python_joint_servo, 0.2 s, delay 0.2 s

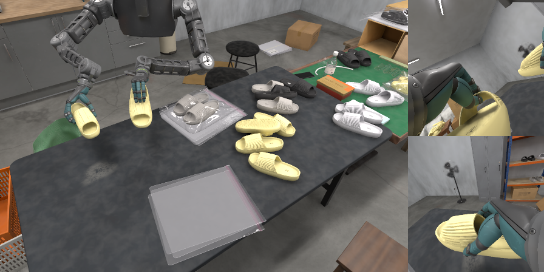R joints 68 28 -70 79 21 -69 123, 761 -150 316, 55 38 -75, 58 -82 0, 71, tips 15 -1 125, 21 85 126, 4 85 126, -12 85 122. L joints 42 21 -56 101 -30 -70 69, 669 69 350, 73 10 -67, -67 -9 -74, 2, tips 15 -32 124, 21 -48 125, 4 -50 123, -12 -46 121. Torso joints 386. Base. Camera 1651 402 1053, -74 -3 -68, -5 100 1
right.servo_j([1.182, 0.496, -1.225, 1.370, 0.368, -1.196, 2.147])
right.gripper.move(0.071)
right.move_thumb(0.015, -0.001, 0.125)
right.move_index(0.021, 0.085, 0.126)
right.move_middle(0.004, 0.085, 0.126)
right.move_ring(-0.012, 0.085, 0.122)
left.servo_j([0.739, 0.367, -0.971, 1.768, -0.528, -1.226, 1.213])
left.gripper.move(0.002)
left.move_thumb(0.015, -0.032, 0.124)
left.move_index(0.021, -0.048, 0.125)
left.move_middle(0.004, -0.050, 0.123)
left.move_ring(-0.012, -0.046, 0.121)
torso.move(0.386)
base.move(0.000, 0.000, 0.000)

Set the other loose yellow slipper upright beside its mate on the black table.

right.servo_j([1.182, 0.494, -1.225, 1.371, 0.368, -1.198, 2.148])
right.gripper.move(0.057)
right.move_thumb(0.016, 0.010, 0.126)
right.move_index(0.021, 0.077, 0.125)
right.move_middle(0.004, 0.083, 0.125)
right.move_ring(-0.012, 0.084, 0.122)
left.servo_j([0.739, 0.370, -0.969, 1.772, -0.525, -1.226, 1.211])
left.gripper.move(0.000)
left.move_thumb(0.018, -0.049, 0.118)
left.move_index(0.020, -0.042, 0.122)
left.move_middle(0.004, -0.048, 0.122)
left.move_ring(-0.012, -0.044, 0.120)
base.move(0.044, -0.060, -0.055)
